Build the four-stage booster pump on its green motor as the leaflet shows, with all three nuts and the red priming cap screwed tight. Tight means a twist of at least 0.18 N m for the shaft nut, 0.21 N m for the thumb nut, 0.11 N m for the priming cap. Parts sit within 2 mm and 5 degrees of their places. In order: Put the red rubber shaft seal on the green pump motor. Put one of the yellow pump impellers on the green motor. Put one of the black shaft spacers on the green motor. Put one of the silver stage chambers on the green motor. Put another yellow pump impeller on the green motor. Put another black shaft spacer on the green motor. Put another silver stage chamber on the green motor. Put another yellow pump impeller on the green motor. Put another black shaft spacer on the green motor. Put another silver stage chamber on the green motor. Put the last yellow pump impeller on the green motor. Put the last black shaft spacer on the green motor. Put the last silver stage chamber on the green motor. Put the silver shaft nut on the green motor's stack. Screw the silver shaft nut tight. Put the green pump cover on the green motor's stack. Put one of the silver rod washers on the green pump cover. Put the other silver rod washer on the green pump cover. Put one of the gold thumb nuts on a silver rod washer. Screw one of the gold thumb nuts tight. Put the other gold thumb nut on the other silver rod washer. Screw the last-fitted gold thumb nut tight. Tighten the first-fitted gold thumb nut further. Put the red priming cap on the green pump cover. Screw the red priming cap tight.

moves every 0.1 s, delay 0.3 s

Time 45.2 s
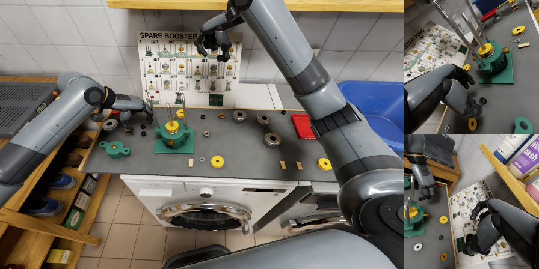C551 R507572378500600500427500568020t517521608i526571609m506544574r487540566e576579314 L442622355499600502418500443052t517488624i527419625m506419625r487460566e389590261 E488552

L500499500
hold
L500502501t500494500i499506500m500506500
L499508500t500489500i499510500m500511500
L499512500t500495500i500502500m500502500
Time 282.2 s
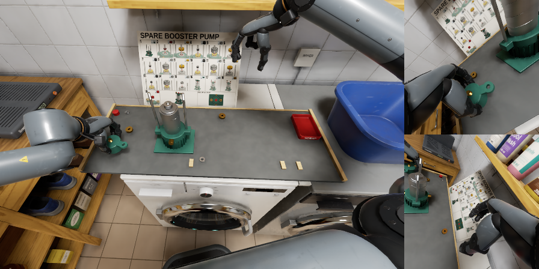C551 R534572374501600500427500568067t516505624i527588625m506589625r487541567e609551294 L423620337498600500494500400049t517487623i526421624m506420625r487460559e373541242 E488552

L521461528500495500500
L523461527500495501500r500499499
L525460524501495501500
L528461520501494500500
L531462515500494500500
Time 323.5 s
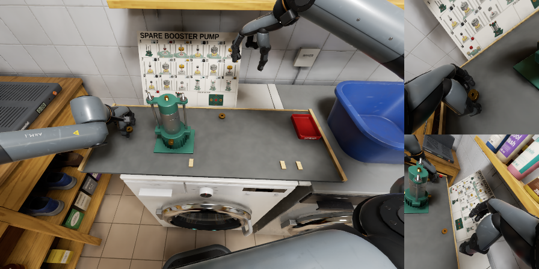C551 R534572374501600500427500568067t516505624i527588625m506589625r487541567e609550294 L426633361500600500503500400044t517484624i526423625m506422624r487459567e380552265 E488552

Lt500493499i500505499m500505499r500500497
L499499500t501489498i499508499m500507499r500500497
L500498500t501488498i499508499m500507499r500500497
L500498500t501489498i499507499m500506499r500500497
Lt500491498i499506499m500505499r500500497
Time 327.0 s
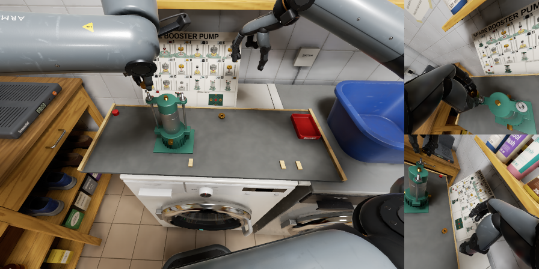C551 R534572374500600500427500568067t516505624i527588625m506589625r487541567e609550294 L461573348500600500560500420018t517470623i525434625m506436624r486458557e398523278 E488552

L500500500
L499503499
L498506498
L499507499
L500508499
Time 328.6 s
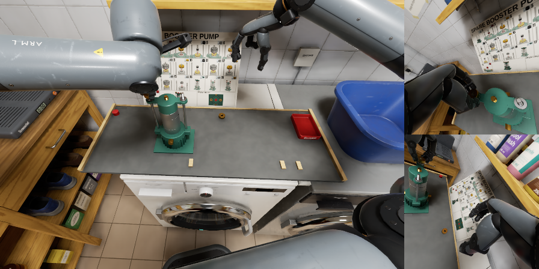C551 R534572374500600500427500568067t516505624i527588625m506589625r487541567e609550294 L461579348500600501560500420019t517471623i525435625m506437624r486458557e397526279 E488552

L499501500500553499500m500506498
L499502500500554499500
L499502500500551499500e482506476
L499501500500549499500
L499502501500547499500
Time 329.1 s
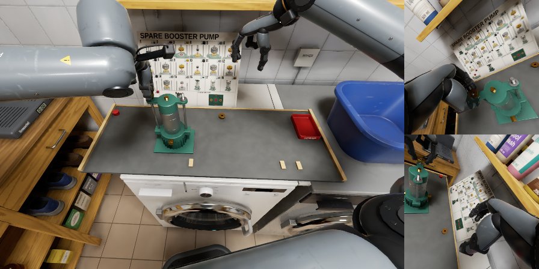C551 R534572374500600500427500568067t516505624i527588625m506589625r487541567e609550294 L461580348500600500512500401018t517471623i525435625m506437624r486458557e388528271 E488552

L499502501500546499500
L499501501500546499500
L500502501500548500500
L500502501499549500500
L500502501499552500500
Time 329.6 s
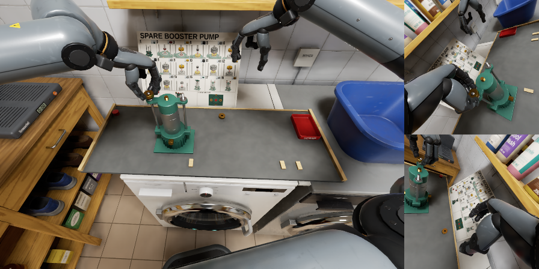C551 R534572374500600500427500568067t516505624i527588625m506589625r487541567e609550294 L461580348500600500429500430018t518470623i525434625m506437624r486458557e383532265 E488552

L500502501499554500500
L500501501499555500500
L500501500499549500500e538506533
L500501500499530500500
hold
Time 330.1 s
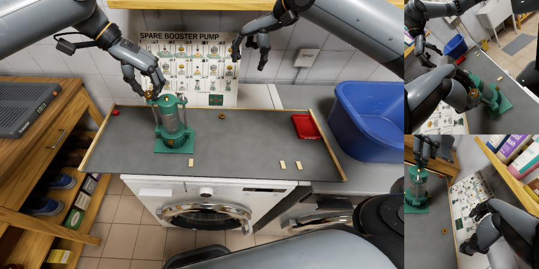C551 R534572374501600500427500568067t516505624i527588625m506589625r487541567e609550294 L461580348500600500401500515018t518470623i525434625m506437624r486458557e393542280 E488552

hold
hold
Lt501488497i499508498m500505498
Lt500497499i500502499m500501499
Lt500501500i500499500m500499500
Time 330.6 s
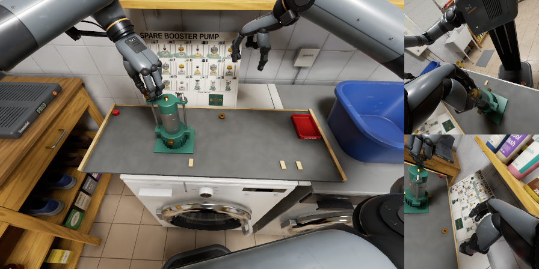C551 R534572374501600500427500568067t516505624i527588625m506589625r487541567e609550294 L461580348500600499419500558018t517470623i525434625m506437624r486458557e403543289 E488552

Lt500501500i500499500m500499500
Lt500502500i500498500m500498500
Lt500502500i500498500m500498500
Lt500505500i500495500m500493500r500501502
Li500497500m500493500r500501505
Lm500495500r500501505
Lm500499500r500501506
L500500500501495500500t500501500r500501505
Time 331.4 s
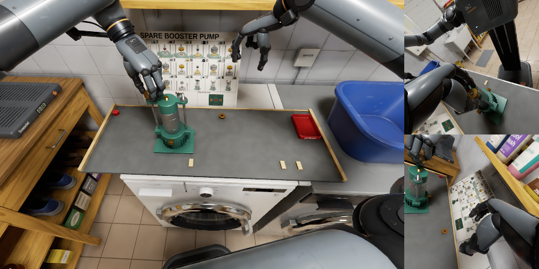C551 R534572374501600500427500568067t516505624i527588625m506589625r487541567e609550294 L461580348500600499419500558028t517475623i526429625m506431624r487458558e403543289 E488552

L500501500501476500500r500501504
L499500499500457500500e466494471
L499499498500448499500r500500501
L499499498501446499500
L500500499501447500500e474481463
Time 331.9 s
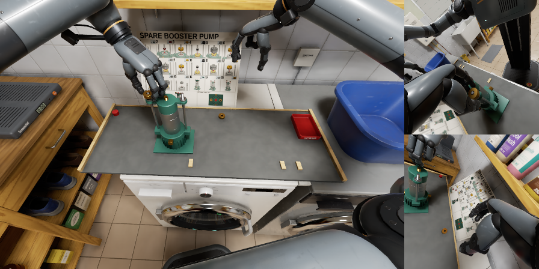C551 R534572374500600500427500568067t516505624i527588625m506589625r487541567e609550294 L461581348499600500407499537032t517477623i526428625m506428624r487460566e399543286 E488552

L501500500500448500500
L502500499501451499500
L502499499501454499500
L501499499501455499500
L501500500501455500500
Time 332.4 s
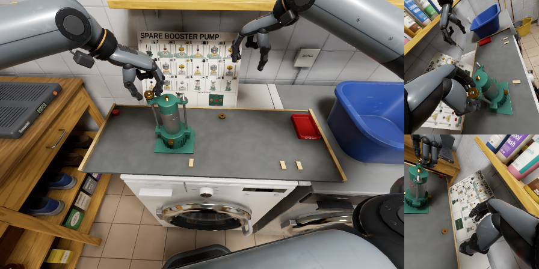C551 R534572374500600500427500568067t516505624i527588625m506589625r487541567e609550294 L461581348499600499418499443032t517478623i526428625m506428624r487460566e385535268 E488552

L501500500501454501500e509492510
L501500501500451501500
L501500501500447501500
L501500501501446501500e531490533
L501499501501453502500
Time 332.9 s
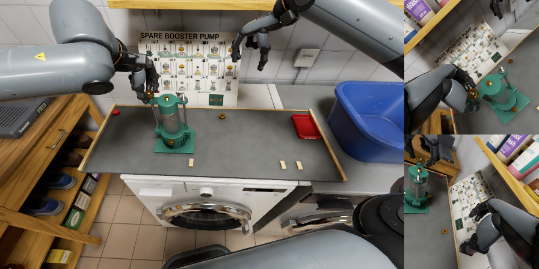C551 R534572374501600500427500568067t516505624i527588625m506589625r487541567e609550294 L461581348500600499490499401032t517478623i526428625m506428624r487460566e385530266 E488552

L501499500501473502500
L500499499500491501500
hold
hold
hold
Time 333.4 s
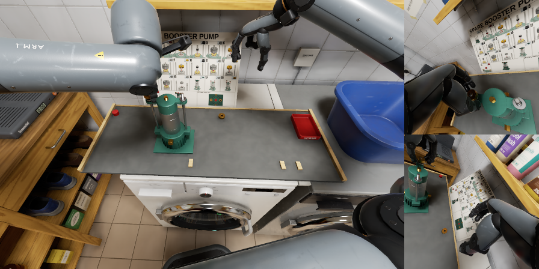C551 R534572374500600500427500568067t516505624i527588625m506589625r487541567e608550294 L461581348500600501559500420032t517478623i526428625m506428624r487460566e397526279 E488552

hold
hold
L501500500
hold
L500500500500499500500
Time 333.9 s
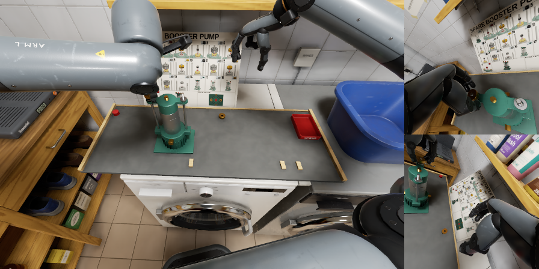C551 R534572374500600500427500568067t516505624i527588625m506589625r487541567e609550294 L461580348500600500560500420032t517478623i526428625m506428624r487460566e398526280 E488552

hold
Li500501500
Lt500496500i500505500m500504500
hold
Li499505500m500504500
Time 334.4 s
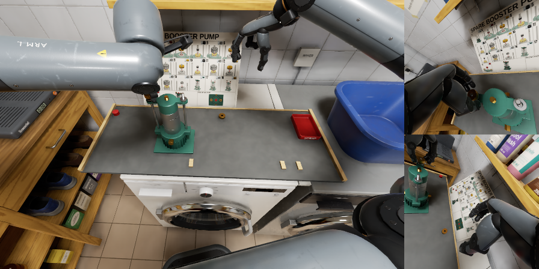C551 R534572374501600500427500568067t516505624i527588625m506589625r487541567e609550294 L462581348500600500560500420032t517478623i526428625m506428624r487460566e398526280 E488552

Lt500497501i499505500m500504501
Li499505500m500504501
Lt500501500i499506500m500505500
Lt500498499i500502499m500502499
Lt500491498i500504499m500504498r500500499
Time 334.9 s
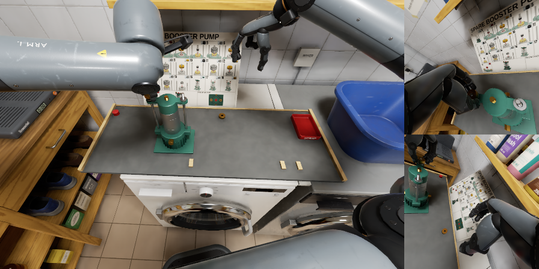C551 R534572374501600500427500568067t516505624i527588625m506589625r487541567e609550294 L462581348500600500560500420022t517474624i525435625m506434625r487460566e398526280 E488552

Lt501483496i500506498m500507497r500500497
L500500499t502480494i499508497m500508496
L500500499500505500500i499509497r500500497
L500500500500513500500i499510497m500510497r500500497
L499500500500526499500t501483495m500510497
L499500499500541499500r500500497e475505474
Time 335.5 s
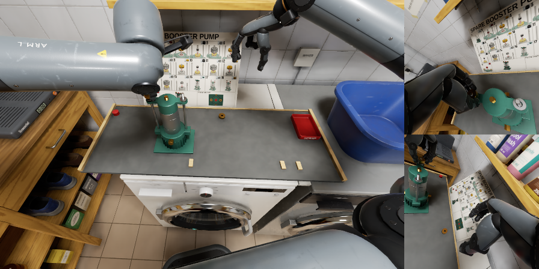C551 R534572374500600500427500568067t516505624i527588625m506589625r487541567e609550294 L462581348500600500560500420018t517471623i525437625m506436624r487460564e398526280 E488552

L500500499500549500500
L499500499500551499500t501482495r500499497
L499500499500551499500
L499500499500549499500
L499501499500547499500r500499498e496503495
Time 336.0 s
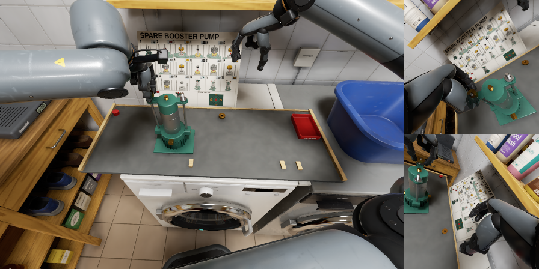C551 R534572374500600500427500568067t516505624i527588625m506589625r487541567e609550294 L462581348500600500498500400018t517471623i525438625m506436625r487460560e388529270 E488552

L499500500500545499500e500512506
L499500500500545499500
L499501501499547500500
L499501501499549500500
L499501501499551499500
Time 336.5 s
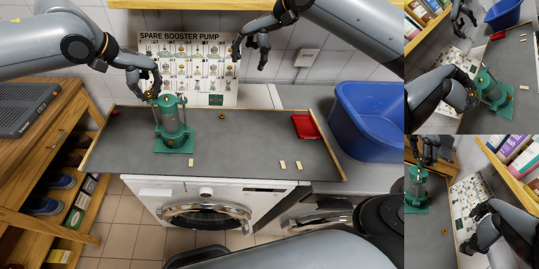C551 R534572374500600500427500568067t516505624i527588625m506589625r487541567e609550294 L461581348500600500421500439017t518471623i525438625m506436625r487458557e383533265 E488552

L499501501499552499500
L499501501499552500500e536509536
L500501501499547501500e537500531
L500500501499528501500
L500500500499510500500
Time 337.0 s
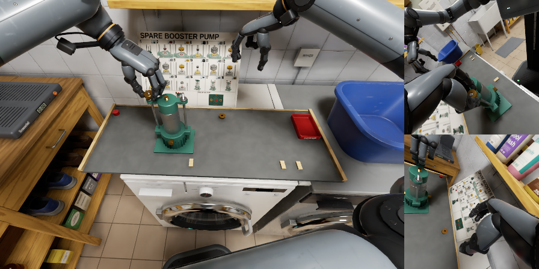C551 R534572374501600500427500568067t516505624i527588625m506589625r487541567e609550294 L461581348501600500404500527017t518471623i525438625m506436625r487458556e393543280 E488552

L500500500
Lt499482494r500499500
Lt499487497i500507498m500506498
Lt500496499i500502499m500502499r500500501
Lt501501500i500499500m500499500r500501500
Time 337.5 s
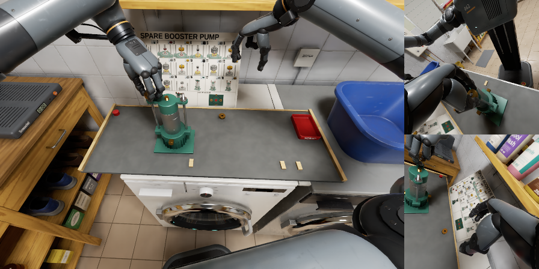C551 R534572374501600500427500568067t516505624i527588625m506589625r487541567e609550294 L461581347501600500419501559017t518471623i525438625m506436625r487458556e403544289 E488552

Lt501501500i500499500m500499500
Lt500502500i500498500m500498500
Lt500502500i500498500m500498500
Lt499506500i501492500m500493500r500500502
Lm500495500r500501505
Lt499503500r500500506
Lt499500500r500501506
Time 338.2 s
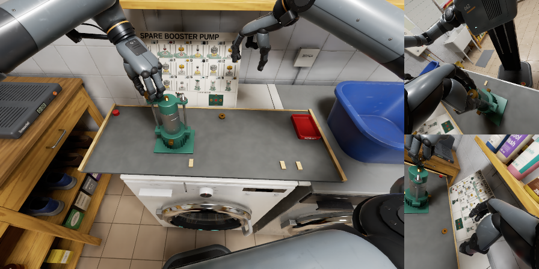C551 R534572374501600500427500568067t516505624i527588625m506589625r487541567e609550294 L461581347500600499419500558024t519475624i525435625m506433625r487458556e403544289 E488552

L500500500500495500500r500501505
L500500500500476500500r500501504e481496485
L499500500501456500500
L499499499501447500500
L499499498500446500500e468483461
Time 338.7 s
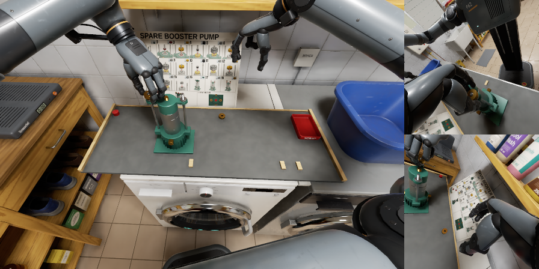C551 R534572374500600500427500568067t516505624i527588625m506589625r487541567e609550294 L461581347500600499415500552033t517478624i526428625m506429625r487460565e402544288 E488552

L500499499500447499500
L501499500501448499500i500501500
L502500500501451500500
L502499499501454500500
L501499499501455499500
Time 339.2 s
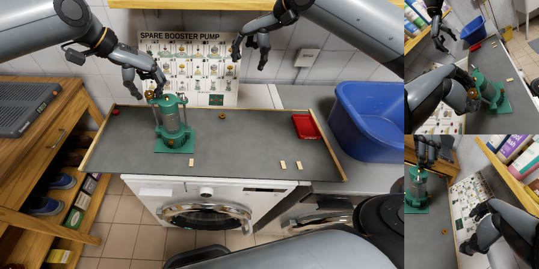C551 R534572374500600500427500568067t516505624i527588625m506589625r487541567e609550294 L461581348499600499409499459033t517478624i526428625m506429625r487460566e386537271 E488552

L501499500501455499500e504490501
L501499501501454500500
L501499501500451501500
L501500501500447501500
L501499501501446501500e532489533
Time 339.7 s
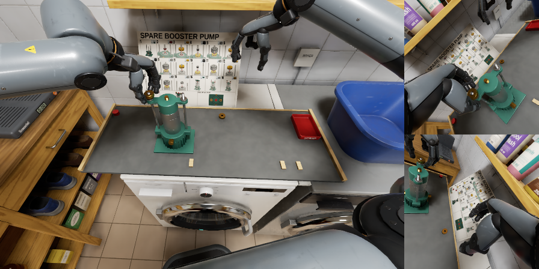C551 R534572374501600500427500568067t516505624i527588625m506589625r487541567e609550294 L461581348501600499472500404032t517478624i526429625m506429625r487460566e384530264 E488552

L501499501501453502500
L501499500500473502500
L500500500500491501500
hold
hold
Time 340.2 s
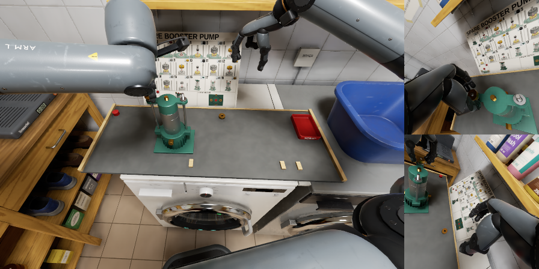C551 R534572374501600500427500568067t516505624i527588625m506589625r487541567e609550294 L462581348501600501557500418032t517478624i526429625m506429625r487460566e396526278 E488552

hold
Lt500499500i500502500m500502500
Lt500495500i499506500m500506500
hold
Lt500495500i499506500m500506500
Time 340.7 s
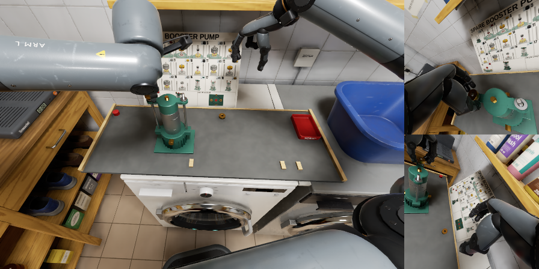C551 R534572374501600500427500568067t516505624i527588625m506589625r487541567e609550294 L461581348500600501560500420032t517478624i526429625m506429625r487460566e398525280 E488552

Lt499500500i499506500m500506500
Lt500501500i499506500m500506500
Lt500498499i500502499m500502499
Lt501489498i500504498m500503498r500500499
Lt501481495i499507497m500505496r500500497
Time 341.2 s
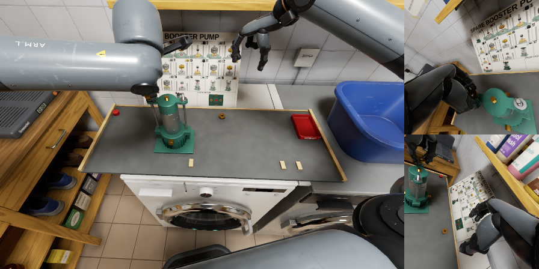C551 R534572374501600500427500568067t516505624i527588625m506589625r487541567e609550294 L461580348500600501560501420022t517475624i525436625m506437625r487460566e398525280 E488552

Lt502479494i499509497m500508496
Li499510497r500500497
L500499500500505500500t502485496i499509497m500507497r500500497
L500499500500512500500t502487497i499508498m500506498
L500499500500526499500r500500497
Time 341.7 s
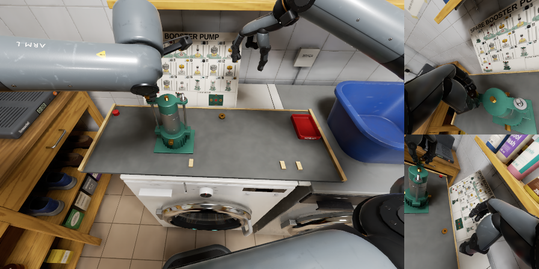C551 R534572374500600500427500568067t516505624i527588625m506589625r487541567e609550294 L461581348500600501560500420019t517473623i525436625m506437624r487460564e398525280 E488552

L500500499499541499500r500500497e474504473
L500500499500549499500
L501500499500551499500t501484496i499509498m500507498r500499498
L500500499500550499500t501483495i499510497m500507497
L500500499500548499500t501482495i499511497m500508497r500499499
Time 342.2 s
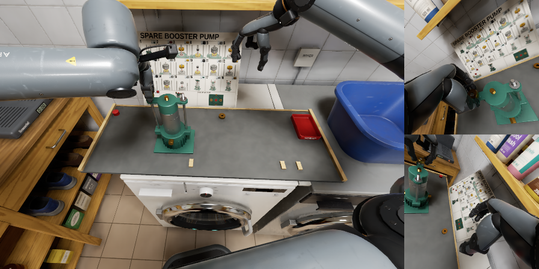C551 R534572374500600500427500568067t516505624i527588625m506589625r487541567e609550294 L461580348500600500516500401019t517473624i525436625m506438624r487460559e391527273 E488552

L500500499500546499500i499512496r500499499
L500500499500544499500r500499499
L500500499500544500500r500499499e503518514
L500500499500546500500
L499500499500548500500
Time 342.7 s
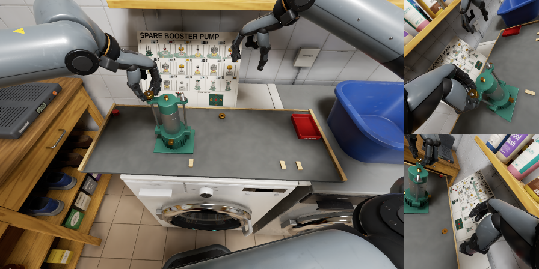C551 R534572374500600500427500568067t516505624i527588625m506589625r487541567e609550294 L461580348500600500433500426018t517472623i525436625m506438625r487458557e383531264 E488552

L499500500500550500500
L499500500500551500500
L499500500500552500500e535509536
L499501500500548501500e537499532
L500500500500530501500
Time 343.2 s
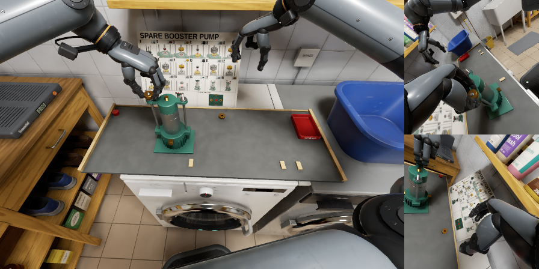C551 R534572374501600500427500568067t516505624i527588625m506589625r487541567e609550294 L461581348500600500400500506018t517472623i525436625m506438625r486458557e389541276 E488552

L500500499500511501500
hold
hold
Lt502486497i499508498m500505498
Lt501495499i500503499m500502499
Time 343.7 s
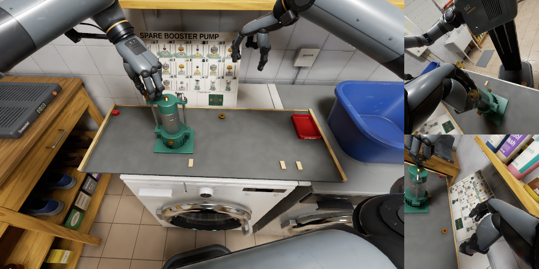C551 R534572374501600500427500568067t516505624i527588625m506589625r487541567e609550294 L461581347501600500419501559018t517473624i525437625m506438624r486458557e402543288 E488552

Lt500501500i500499500m500499500
L499500500t500501500m500499500
Lt500501500i500498500m500498500
Lt500502500i500498500m500498500
Lt500505500i501493500m500493500r500501502
Lt500505500m500491500r500501505
Lt500502500m500494500r500501505
Li500499500r500501506
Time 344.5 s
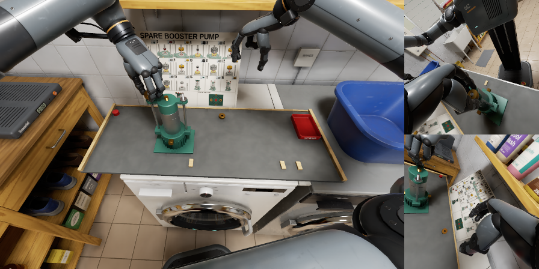C551 R534572374500600500427500568067t516505624i527588625m506589625r487541567e609550294 L461581348500600500419500558024t517475624i525434625m506436625r486458557e403543288 E488552

L500500500500496500500t500499500r500501505
L500500500500478500500r500501504e482496485
L499500500500458500500
L498499499500448500500r500500501e464488464
L499499498500446500500r500500501
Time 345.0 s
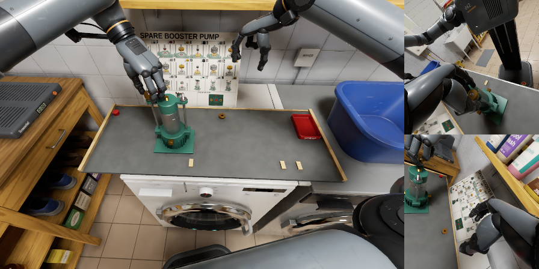C551 R534572374500600500427500568067t516505624i527588625m506589625r487541567e609550294 L461581348500600500417500556034t517479624i526428625m506428625r487459564e402543288 E488552

L501499499501447500500
L502500499501448499500
L502499500501451499500e489479474
L501499499501454499500
L501499499501455500500
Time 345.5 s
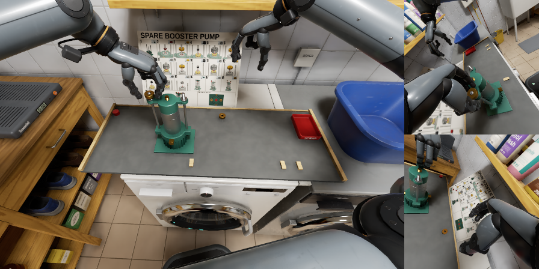C551 R534572374501600500427500568067t516505624i527588625m506589625r487541567e609550294 L461581348499600499405499470033t517478624i526428625m506428625r487460567e387537272 E488552

L501500500501455500500
L501499501501454500500
L501499501500451500500e515491518
L502499501500447501500
L502500501501446502500
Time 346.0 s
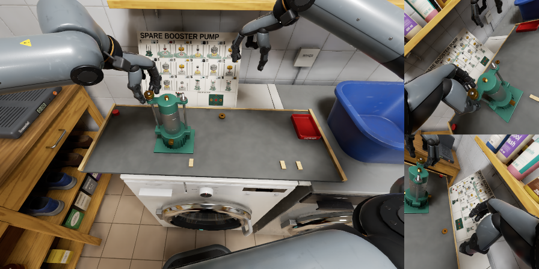C551 R534572374501600500427500568067t516505624i527588625m506589625r487541567e609550294 L461581348500600499462500407033t517478624i526428625m506428625r487460567e384529264 E488552

L501499501501451502500e533491531
L500499501501470501500
hold
hold
hold
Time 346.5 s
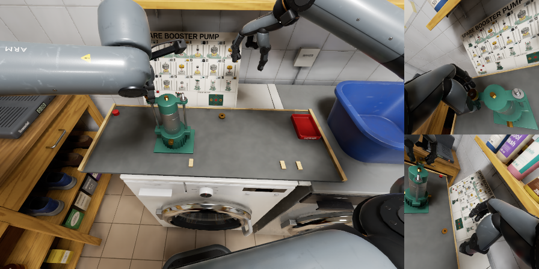C551 R534572374501600500427500568067t516505624i527588625m506589625r487541567e609550294 L461580348501600500552500415033t517478624i526428625m506428625r487460567e396525277 E488552

hold
Lt500499500i500502500m500501500
L501500500t500494500i499506500m500505500
Li499506500m500505500
Lt500495500i499507500m500505500
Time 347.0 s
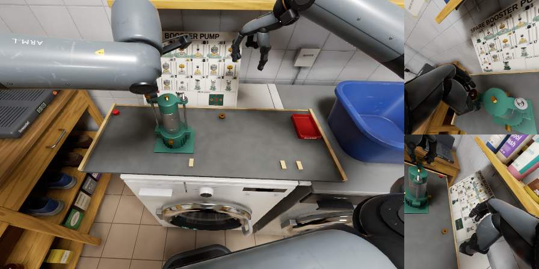C551 R534572374501600500427500568067t516505624i527588625m506589625r487541567e609550294 L461580348500600501560500420033t517478624i526428625m506428625r487460567e398524279 E488552

Lt500495500i499507500m500505500
Lt500501500i499507500m500505500
Li500502499m500506500
L500500500500504500500t500493498i500505498m500502499
L500500499499511500500t501484496i499507497m500504497r500500497
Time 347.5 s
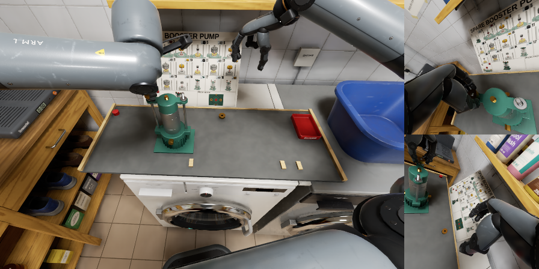C551 R534572374501600500427500568067t516505624i527588625m506589625r487541567e609550294 L462580348500600501560500420022t517473624i525435626m506434625r487460567e398524279 E488552

L500500498499524500500t502480495i499509498m500505497
L500500499500539499500t501485496i499508498m500505498r500500497e474506475
L499500499500549499500t501484496i499509498m500506498r500500497
L499500499500552499500t501483495i499510497m500507497r500500497
L499500499500551499500t501481494i499512496m500508496r500500497
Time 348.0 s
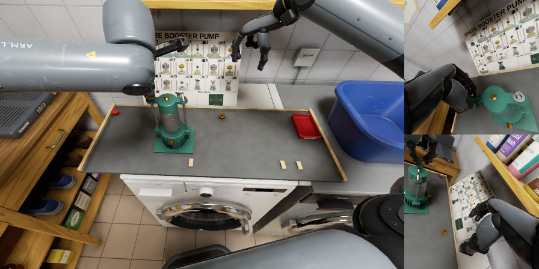C551 R534572374500600500427500568067t516505624i527588625m506589625r487541567e609550294 L461580348500600500544500410019t517472624i525437625m506436624r487460564e394525276 E488552

L499501500500548499500r500500497e490504486
L499500500500546499500
L499500500500544499500m500508497r500499497
L499500501500544499500e502522515
L499500501500546500500
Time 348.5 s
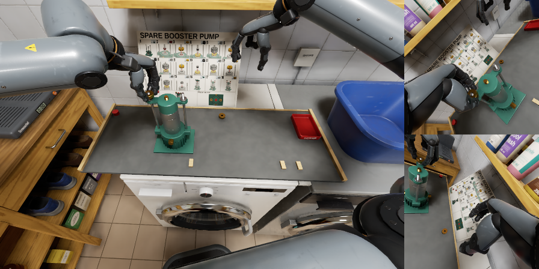C551 R534572374500600500427500568067t516505624i527588625m506589625r487541567e609550294 L461580348500600500454500411018t517471624i525438625m506436624r487460560e384529264 E488552

L499500501499548500500r500499499
L499500501499550500500
L499500501499551499500e528514535
L500500502499551499500
L500500502499549500500e539503534
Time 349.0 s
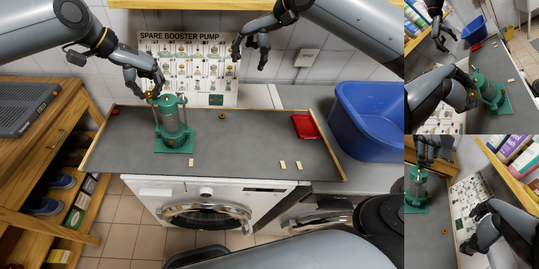C551 R534572374501600500427500568067t516505624i527588625m506589625r487541567e609550294 L461581348499600500403499476018t517471623i525437625m506436624r487459557e387538272 E488552

L500500501500533500500
L501500501500513501500
hold
hold
Lt501486496i499509497m500507498r500499500
